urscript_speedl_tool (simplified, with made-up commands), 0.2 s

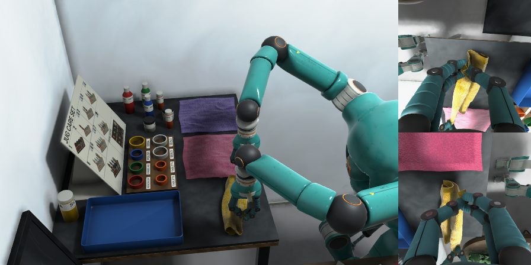R 132 1019 1110, 0 100 -1, 100 0 9, 0, tips 0 -7 142, 12 3 143, -12 -1 144. L 113 1027 906, 0 100 1, -100 0 -9, 0, tips 0 8 145, 12 -4 147, -12 -4 147. Base. Camera 1110, -2 61 79, 100 3 0

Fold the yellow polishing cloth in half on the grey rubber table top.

right: speedl(in_tool([0.000, -0.034, -0.101, 0.00, 0.00, 0.00]), a=5)
right: rq_move(255)
right: set_thumb([0.000, 0.000, 0.000])
right: set_index([0.000, 0.000, 0.000])
right: set_middle([0.000, 0.000, 0.000])
left: speedl(in_tool([0.004, -0.014, -0.095, 0.00, 0.00, 0.00]), a=5)
left: rq_move(254)
left: set_thumb([0.000, 0.000, 0.000])
left: set_index([0.000, 0.000, 0.000])
left: set_middle([0.000, 0.000, 0.000])
set_base([0.000, 0.000, 0.00])
